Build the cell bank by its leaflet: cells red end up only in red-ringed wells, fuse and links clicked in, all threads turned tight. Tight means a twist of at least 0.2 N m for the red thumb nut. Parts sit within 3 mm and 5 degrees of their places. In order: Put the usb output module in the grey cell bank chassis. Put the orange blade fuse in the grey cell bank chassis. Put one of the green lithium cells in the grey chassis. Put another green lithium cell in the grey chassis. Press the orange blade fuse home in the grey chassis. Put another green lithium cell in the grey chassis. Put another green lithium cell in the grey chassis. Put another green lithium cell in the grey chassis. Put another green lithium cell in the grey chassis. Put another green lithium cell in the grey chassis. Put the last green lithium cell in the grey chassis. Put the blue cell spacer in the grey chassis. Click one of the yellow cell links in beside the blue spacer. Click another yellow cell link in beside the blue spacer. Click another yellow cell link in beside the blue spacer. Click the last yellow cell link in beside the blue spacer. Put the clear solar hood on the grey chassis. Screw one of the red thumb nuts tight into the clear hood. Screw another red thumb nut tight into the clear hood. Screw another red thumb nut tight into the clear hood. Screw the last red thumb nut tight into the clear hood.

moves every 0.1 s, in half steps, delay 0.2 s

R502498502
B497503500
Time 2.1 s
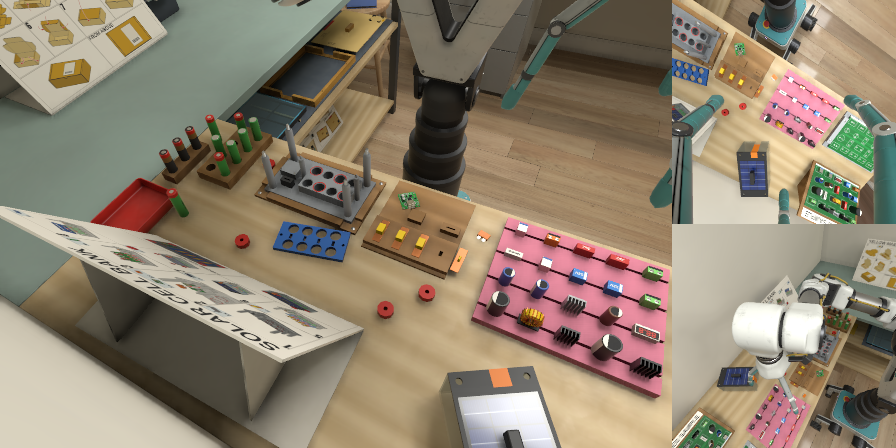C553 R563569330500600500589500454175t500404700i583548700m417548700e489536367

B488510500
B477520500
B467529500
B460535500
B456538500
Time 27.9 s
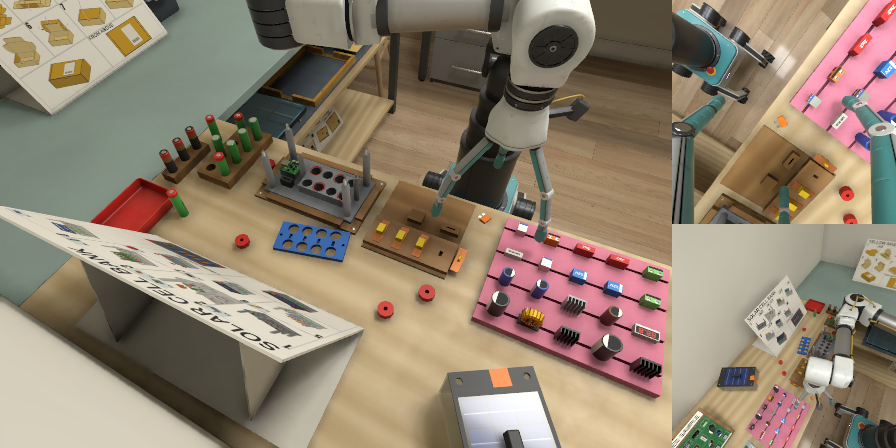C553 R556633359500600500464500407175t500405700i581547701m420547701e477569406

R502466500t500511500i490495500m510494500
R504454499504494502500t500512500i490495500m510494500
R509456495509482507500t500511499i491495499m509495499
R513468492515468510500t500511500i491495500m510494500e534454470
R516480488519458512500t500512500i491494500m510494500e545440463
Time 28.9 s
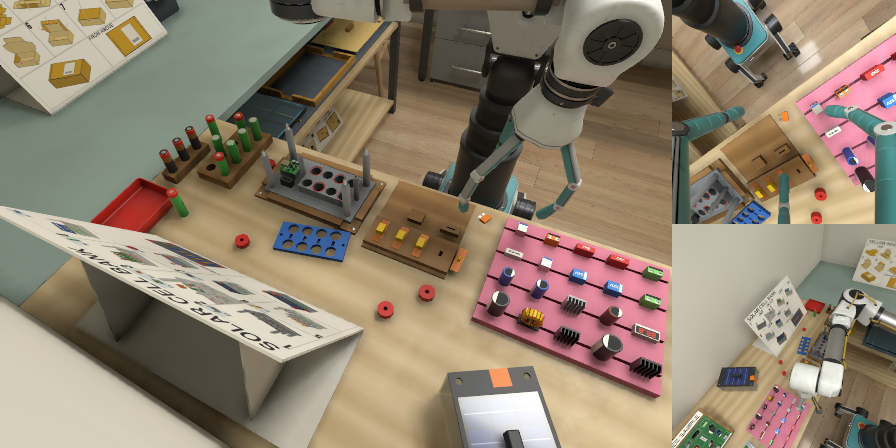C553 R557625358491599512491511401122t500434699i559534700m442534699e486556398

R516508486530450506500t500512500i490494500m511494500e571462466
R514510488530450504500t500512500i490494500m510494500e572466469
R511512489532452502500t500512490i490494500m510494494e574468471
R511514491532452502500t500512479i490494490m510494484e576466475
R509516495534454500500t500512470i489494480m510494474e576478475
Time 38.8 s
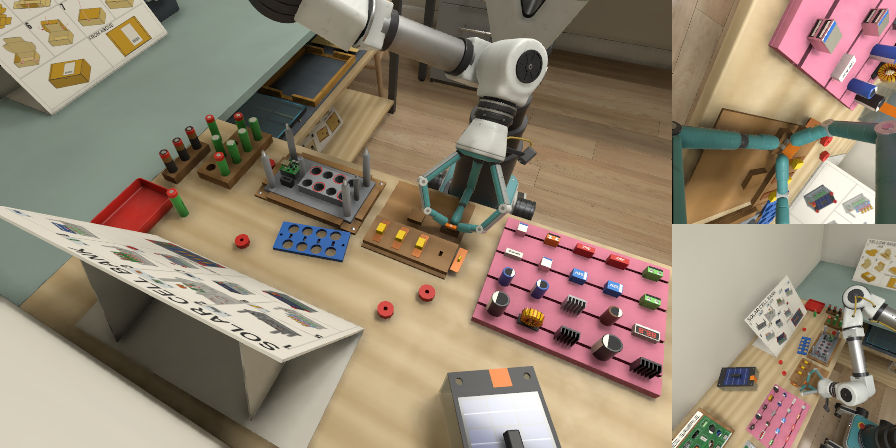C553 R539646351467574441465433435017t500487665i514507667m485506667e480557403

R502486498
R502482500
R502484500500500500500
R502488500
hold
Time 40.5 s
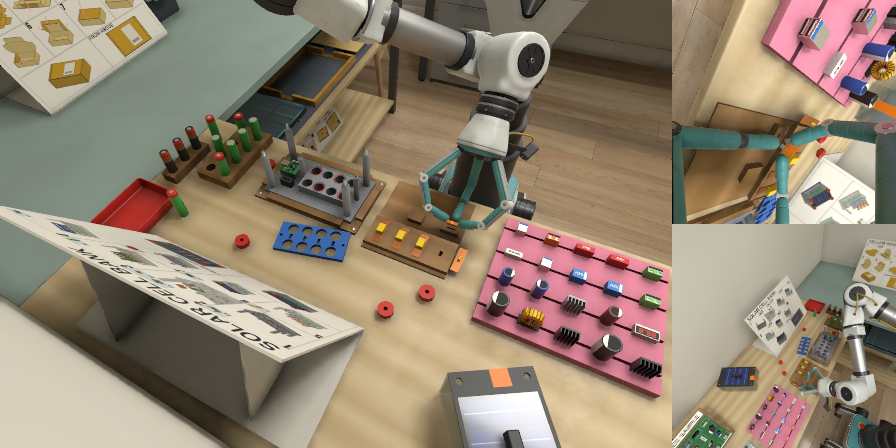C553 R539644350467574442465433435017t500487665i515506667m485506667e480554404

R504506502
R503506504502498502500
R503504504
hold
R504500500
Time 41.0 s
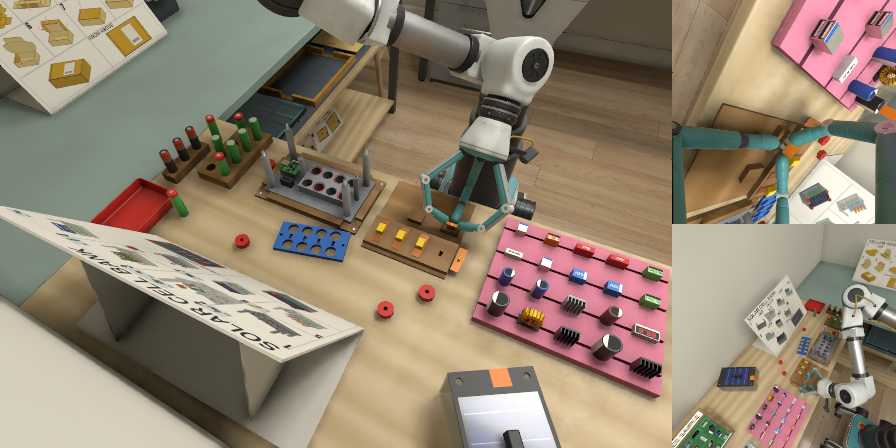C553 R538645351465574443469433432017t500487665i515506667m485506667e482554402

R502500498
hold
R502498498500504500500
R502498498500508500500
R504498500
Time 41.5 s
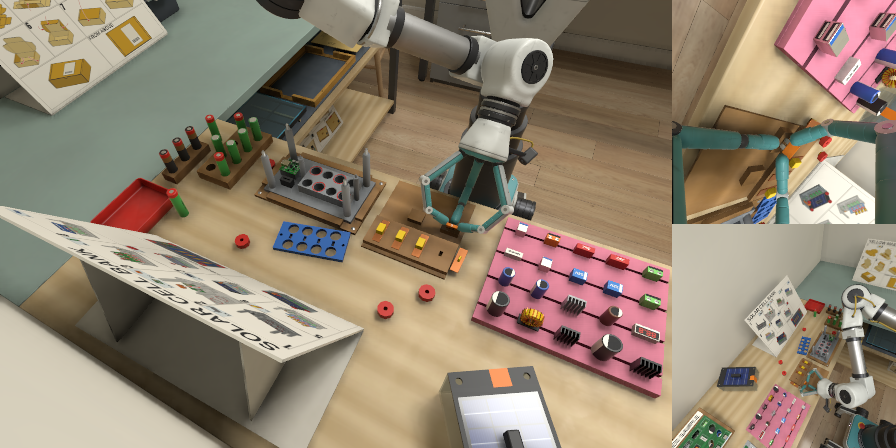C553 R539646351465574443470434432017t500487665i515506667m485506667e482555402

R504500502
R503498504500494502500
R501498504500486502500e488490513
R500498502
R500500500
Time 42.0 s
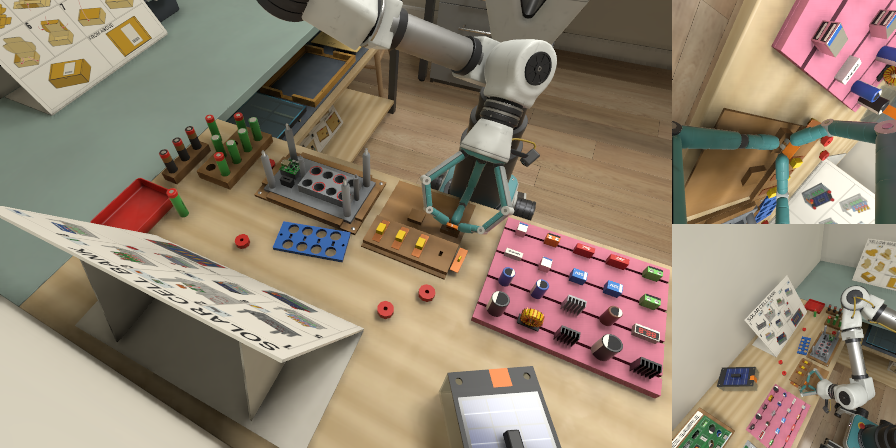C553 R539646351464574444469434432017t500487665i515506667m485506667e483555401

R502500498500500500500
R502500500500506500500
R504500500
R504502502
hold
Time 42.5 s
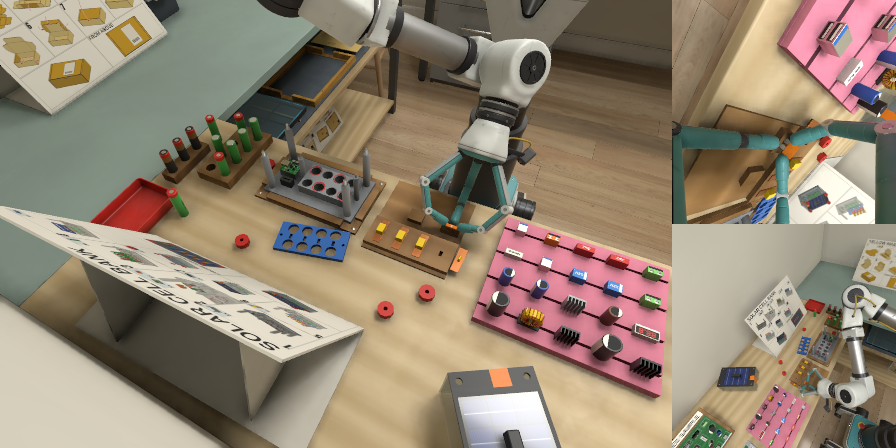C553 R538646351465574443471433431017t500487665i515506667m485506667e482554402

hold
R504500500
R504500500
hold
hold
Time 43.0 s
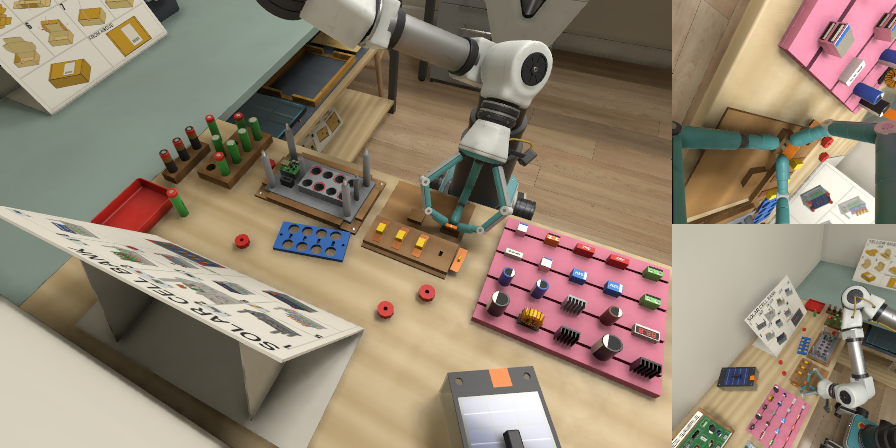C553 R539647351465574443470434432017t500487665i514506667m485507667e482555402

hold
hold
hold
hold
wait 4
R504500502
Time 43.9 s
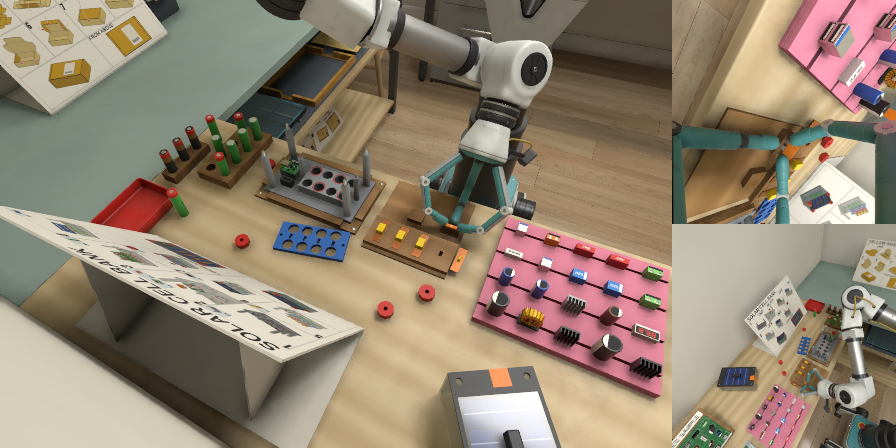C553 R539647351465574443470434432017t500487665i514506667m485507667e482555402

R505500505
hold
R505500505
R505500505
hold
R504502502
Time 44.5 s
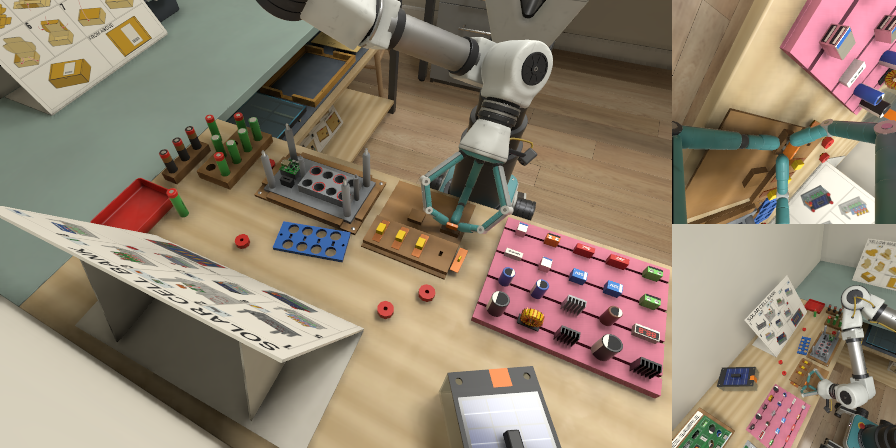C553 R539647352465575443470434432017t500488665i514506667m485507667e482555401

hold
hold
hold
hold
hold
hold
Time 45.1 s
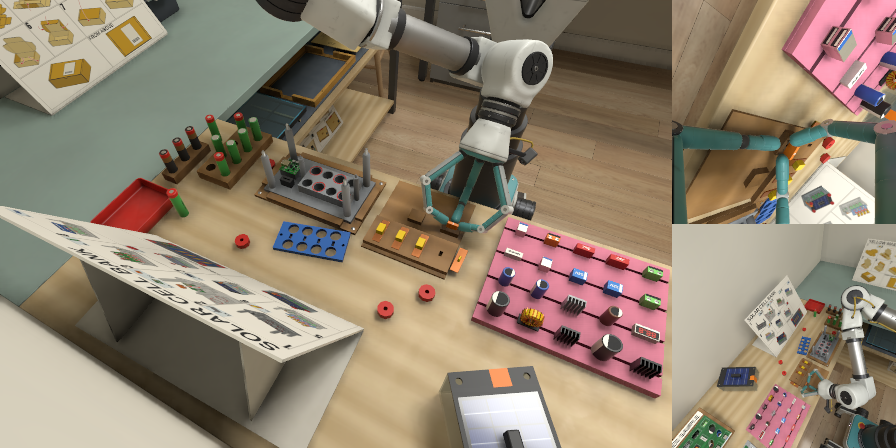C553 R539647352465575444470434431016t500488664i514506667m485507667e482556401

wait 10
Rt500496502i498501499m503501499
Rt500493502i502503500m499503500
Rt500490503i504504501m497504501
Rt500491503i505504501m496503500
Rt500491503i503502501m497502500
Rt500490504
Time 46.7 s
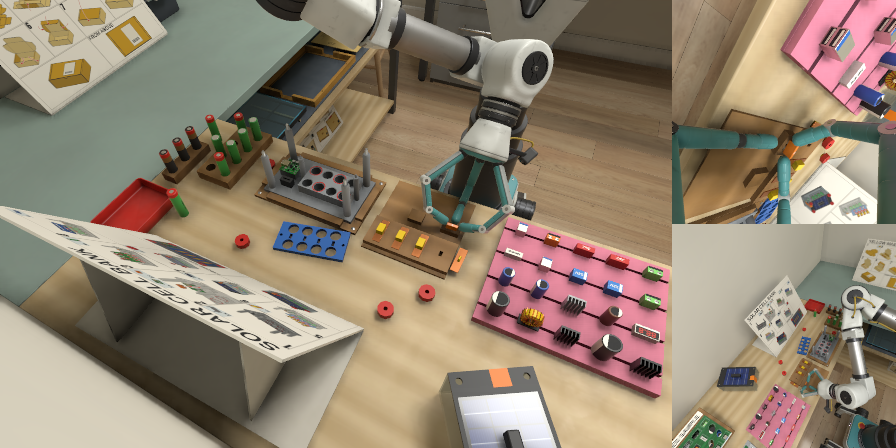C553 R539647352465575444470434431023t500485665i517509667m483510667e482555401

Rt500490504
R503502504t500489505
R503496506t500488505
R505484507t500488505
R505462507t500488505e495474507
R503444506t500491504e492460513
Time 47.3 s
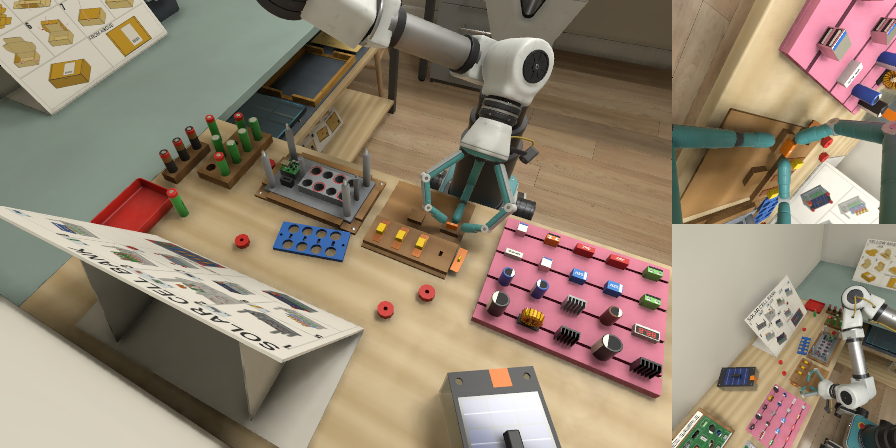C553 R539646352465575443469434432029t500480666i519511668m481511667e482555401

R504432502t500497502e488462517
R506428501498500500500t500506498e467532526
R506432499t500508497e454628533
R498436498t500507497e455688539
R492438497e476684533
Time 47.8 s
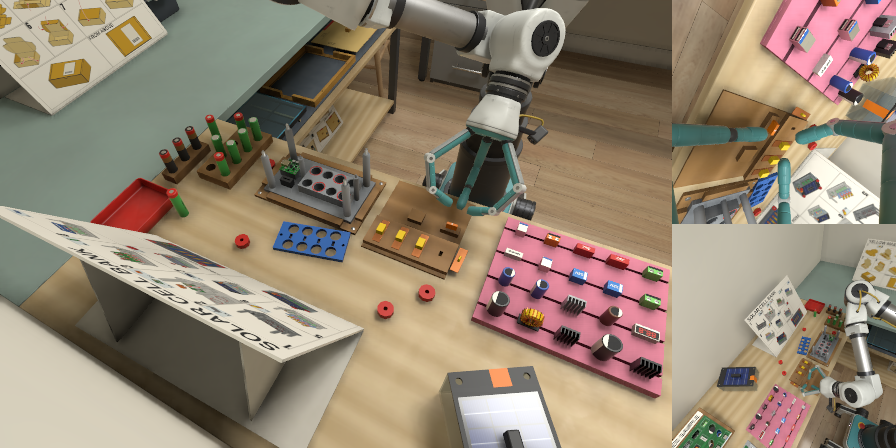C553 R541635352465574443470434432034t500474669i519511668m481511667e481551404

R490450499e493634525
R494468499e500576514
Re501536508
hold
hold
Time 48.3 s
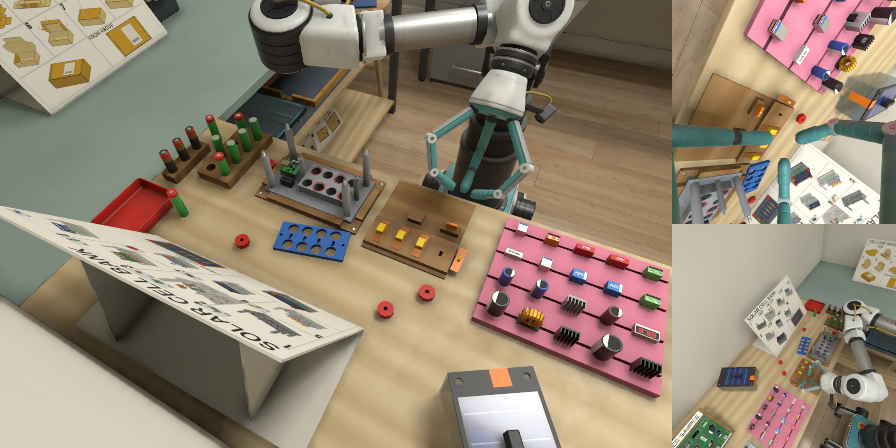C553 R539625352466575443469434431031t500478667i519511668m481511667e475580409

R502498502500500502500
hold
Rt500499501i500500501m500500501
Rt500489512i508505512m492504512
R504498500t500465527i529517527m471516527
Rt500441529i544525529m456525529
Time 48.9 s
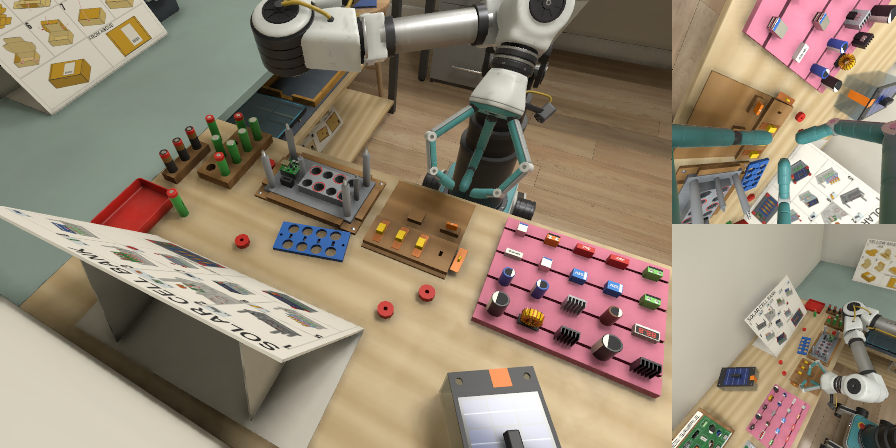C553 R539625352465574443470433432031t500478668i519511668m481511667e476582409

Rt500442518i548527519m452528519
Rt500465505i530517506
Rt500485500i519511500m481511500
Rt500496499
Ri505503499
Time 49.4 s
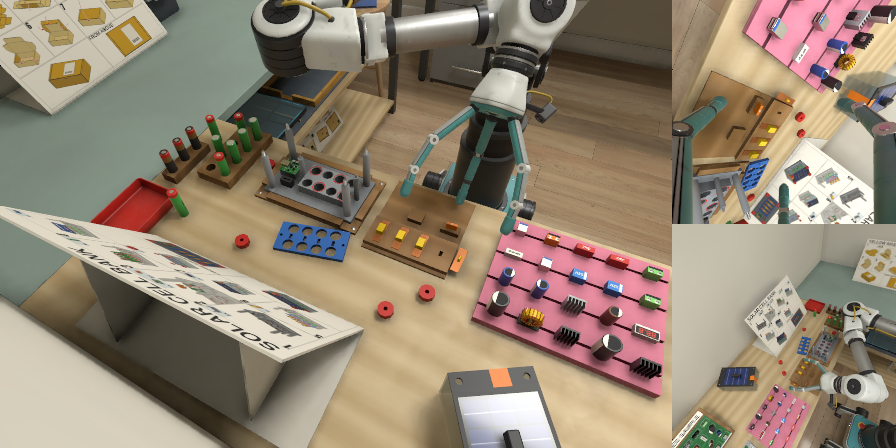C553 R539625352465574443470433432168t500406700i577544701m422545701e476582409

R502498500503504494500t500503500i497499500m503498500e493492505
R498500500517518474500t500509500i492495500m509495500e478456515
R494504497534536452500t500512500i491495500m510494500e463416526
R493506495550552438500t500511499i491495499m509495499e460418531
R493510495559562431500t500511500i491495500m509495500e466454532
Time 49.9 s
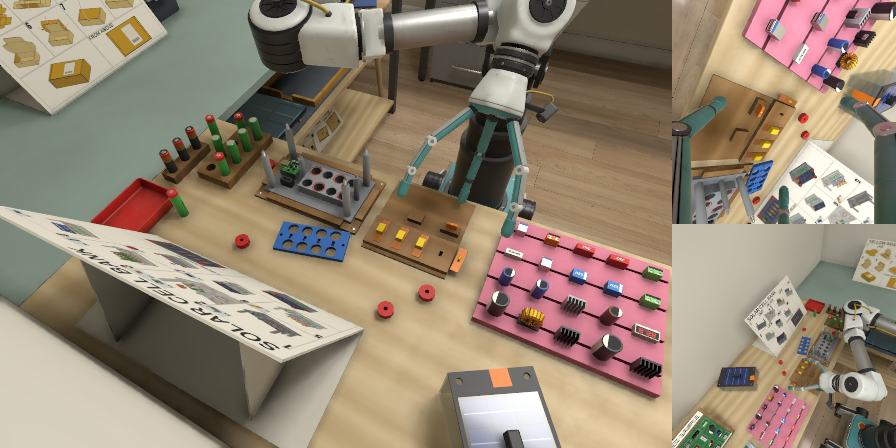C553 R539626352466577446466436431170t500408700i579546700m421545700e475580409

R495514495563566433500t500512500i491495500m510495500
R495516495562562443500t500513500i490494500m511494500
R498512498545542461500t500512500i491495500m510494500
Rt500512500i491495500m510494500
Rt500512500i490494500m510494500
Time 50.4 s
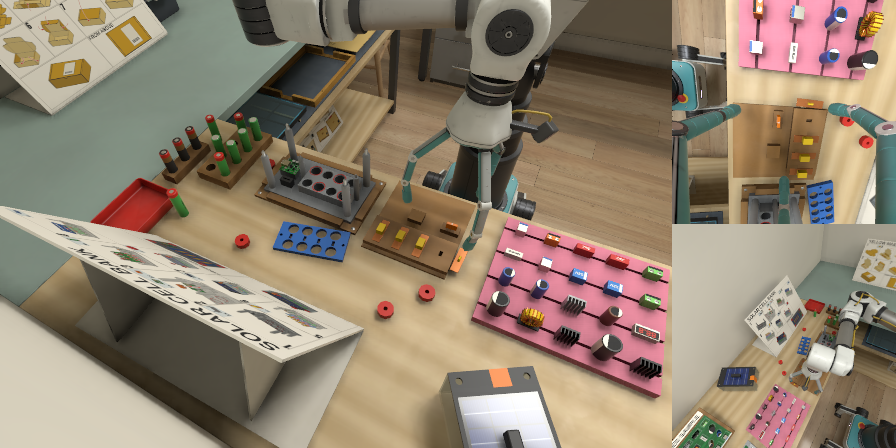C553 R538630354494600493418491443128t500430699i562536700m439535700e470571413

Rt500512500i490494500m510494500
Rt500512500i490494500m510494500
Rt500512500i490494500m510494500
Rt500512500i490494500m510494500
Rt500512500i490494500m510494500
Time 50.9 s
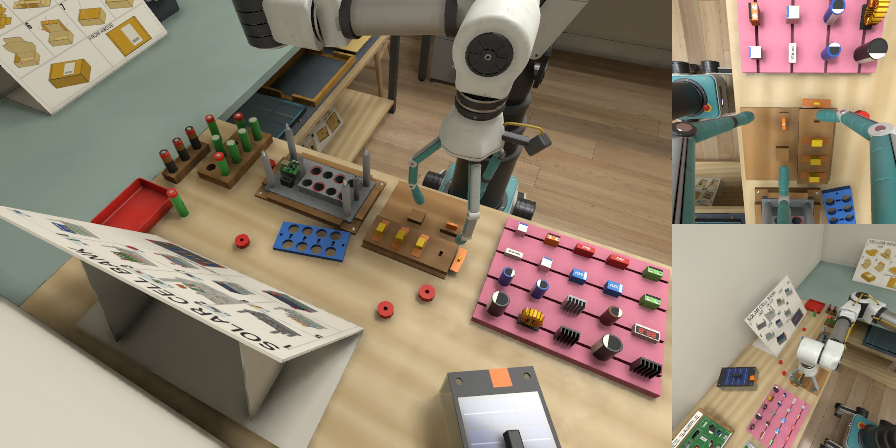C553 R539631354500600500415500447092t500450700i547527700m455526700e470573413

Rt500512500i490494500m510494500
Rt500512500i489494500m510494500
Rt500512500i489494500m511494500
Rt500512500i489494500m511494500
Rt500506500i489494500m511494500
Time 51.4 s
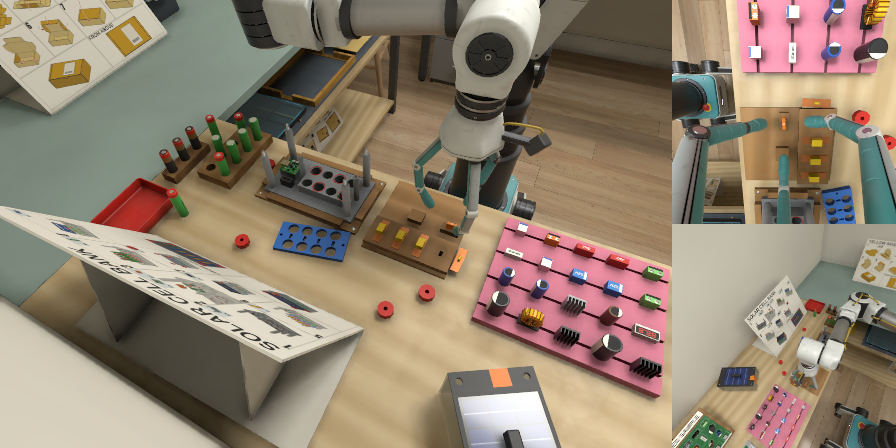C553 R539631354500600500415500447054t500470700i531518700m470517700e470573413

Rt500505500i490494500m505497500
Rt500503500i495497500m505497500
Rt500503499i497498499m504498499
Rt500510497i489493496m514492496
Rt500499500i501500500m515491495
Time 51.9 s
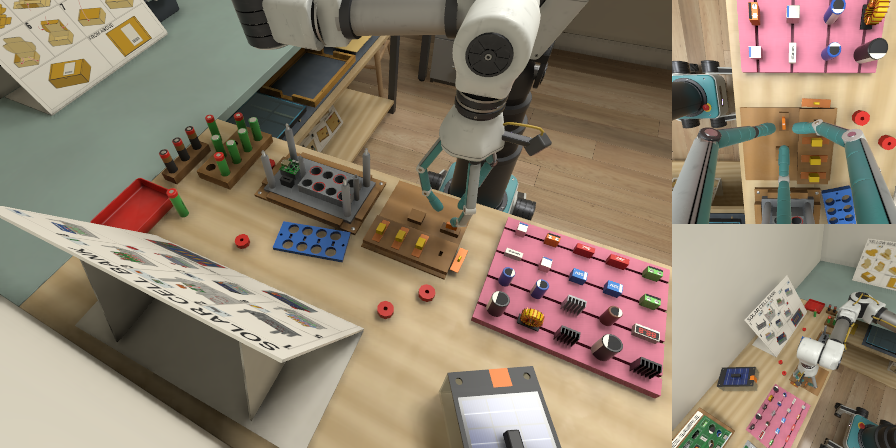C553 R539631354500600500415500447027t500481700i517510700m482510700e470573413

Ri503502501m515491494
Rm514492494
hold
hold
hold
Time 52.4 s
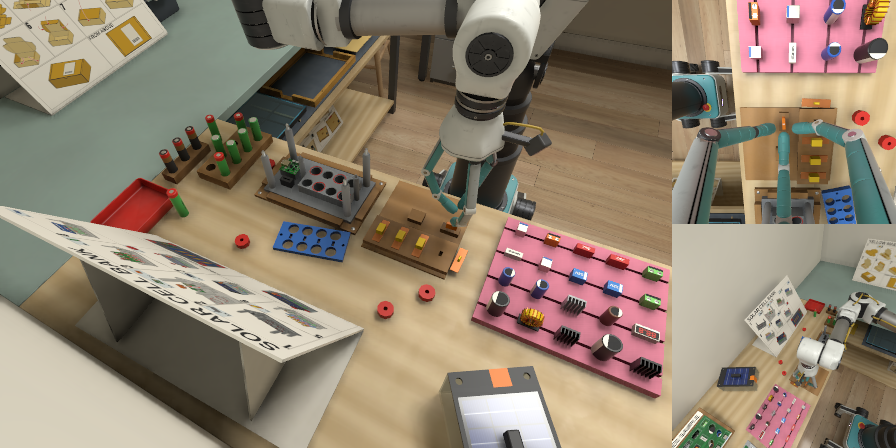C553 R539631354500600500415500447017t500480699i517510699m504498692e470573413

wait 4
R502522500500494500500
R502544500500490500500
R502552502500490500500
R502544502
hold
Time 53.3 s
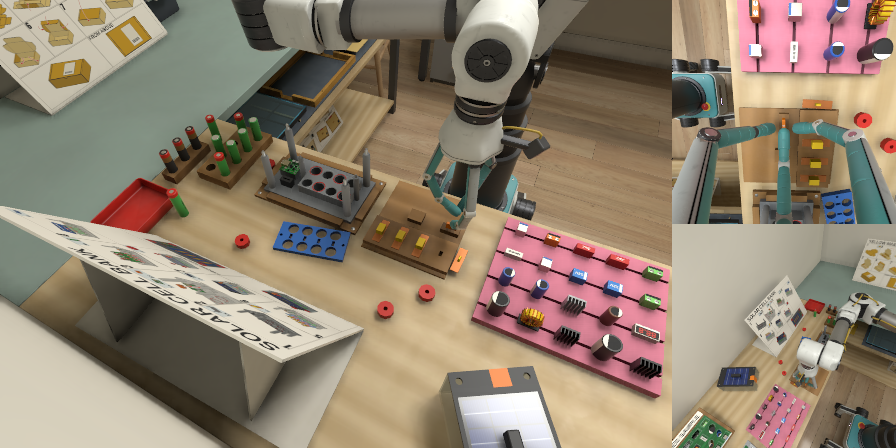C553 R539634354500600500416500445019t500480699i517510700m507496690e470574413

R502512502
hold
R502500500
hold
hold
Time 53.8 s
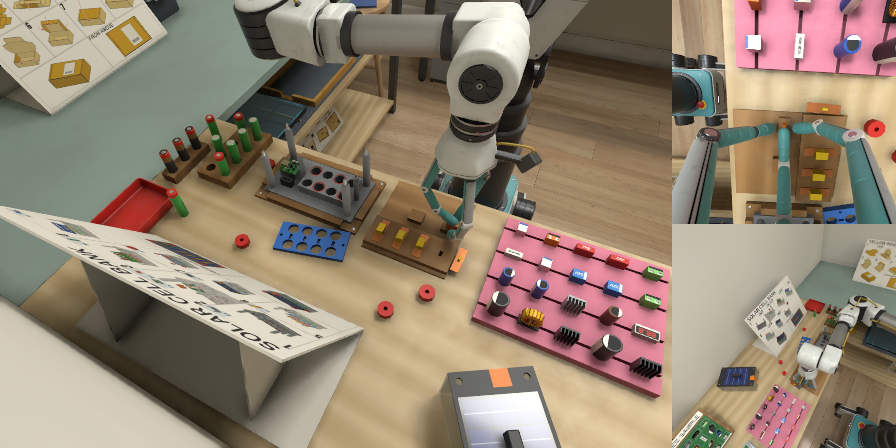C553 R539640354500600500418500443020t500480699i517510700m508496690e470578414

Rt500503501i496498501m499501500
hold
Rt500503501i496498501m498501501
Rt500505500i495497500m498501502
Rt500506500i494496499
Rt500506500i494496499m498501503
Rt500506499i495497499
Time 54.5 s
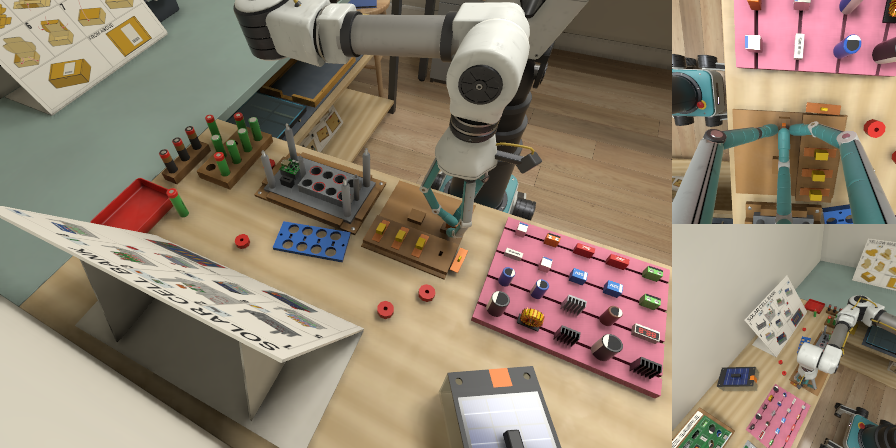C553 R539640354500600500418500443011t500486700i511507701m507496690e470578414

Rt500505499m498501502
Rt500505499i495497499
Rt500507498i493496498m498501501
Rt500508498i493495498
Rt500509497i492494497m498501500
Rt500509497
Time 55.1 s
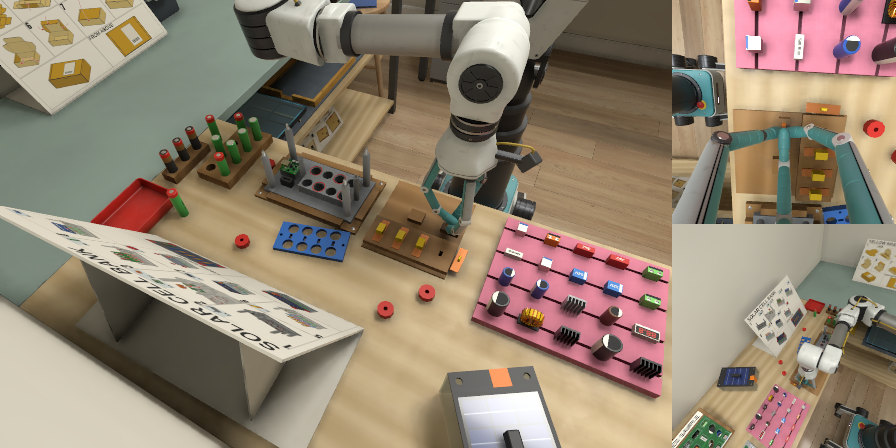C553 R539640354500600500418500443004t500492700i507505700m507496691e470578414

Rt500509496i494492496m498499499
R502494500
R502484500
R498464504500494502500
R489442507500482500500
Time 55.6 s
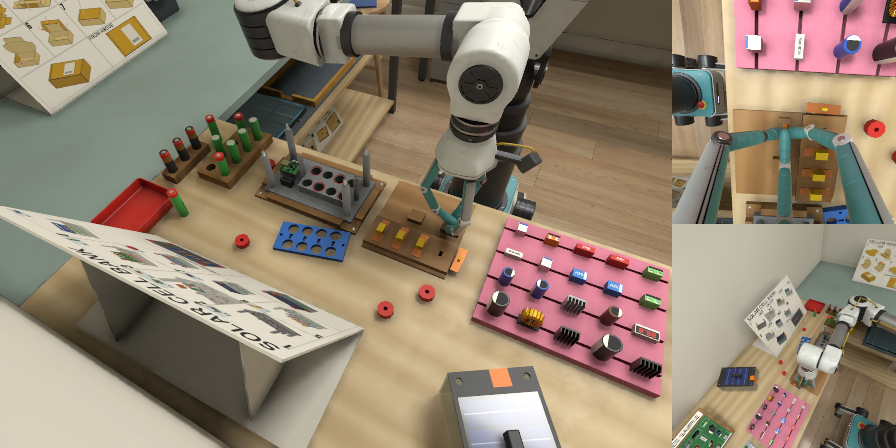C553 R539640354500600500418500443002t500493699i506506700m507498689e470578414

R470428514500456500500
R447422524500420500500
R425430533500392500500e454456561
R411440537500374500500e446442578
R404454540500368500500e445450588
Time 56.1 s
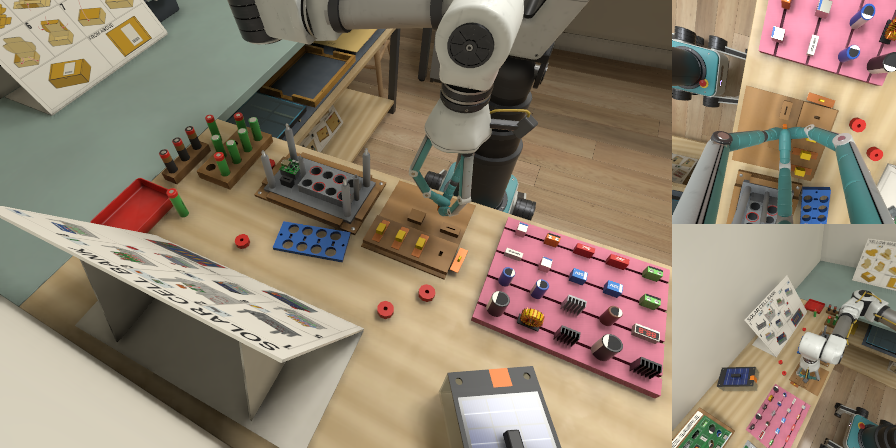C553 R533628357500600500437500422002t500493699i506506700m507498689e467572417

R400464542502364500500e449468588
R398472544502364500500
R398478544502362502500
R396484545500362502500
R396490545500362500500
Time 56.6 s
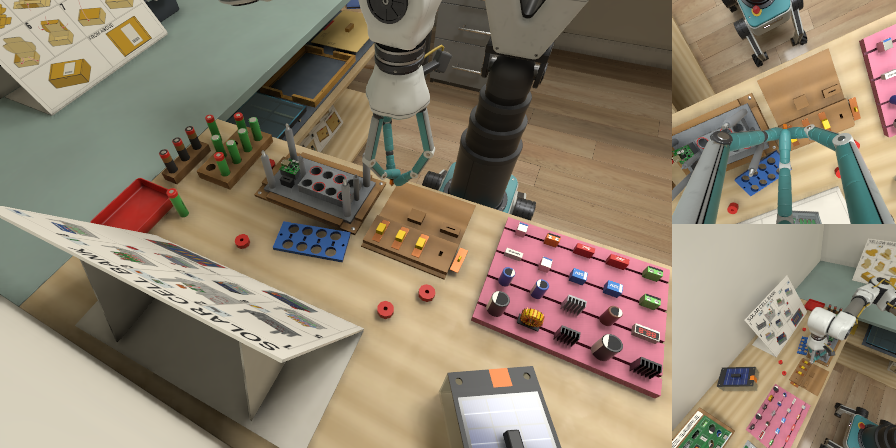C553 R515620364501600500514500401002t500493699i506506700m507498689e457564433

R396496545500364500500e470508597
R396498545500364502500e476506592
R396504545500364502500e481506588
R396510543500362502500e483510589
R396524543500366502500
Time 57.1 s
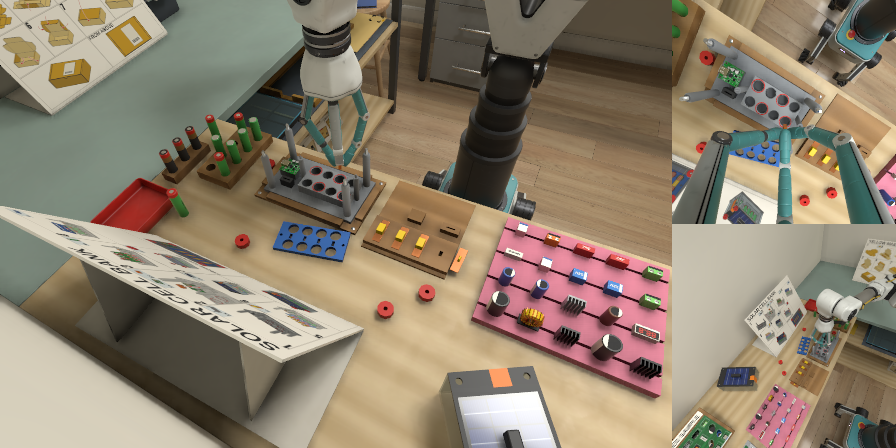C553 R493619373501600500589499454002t500493699i506506700m507498689e450566452

R398538542500374502500
R415552538500400502500
R444564525500436502500
R472558515500466502500
hold
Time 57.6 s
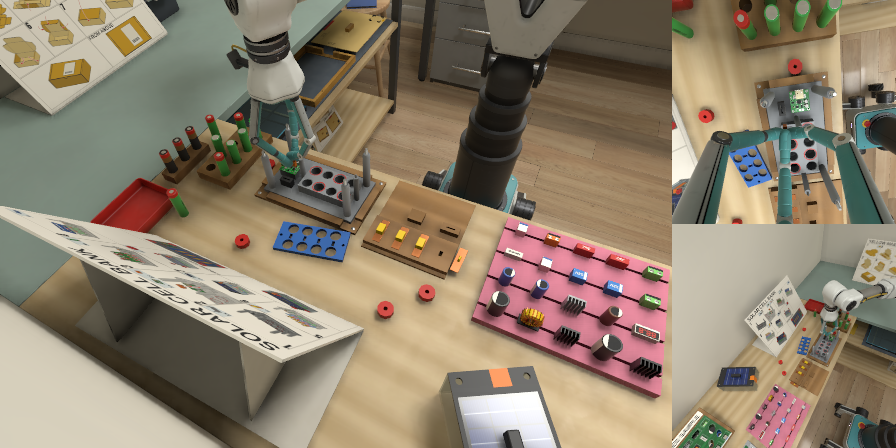C553 R471626382501600500590499544002t500493699i506506700m507498689e448568468

R500516502
hold
hold
hold
R504500502501498506500
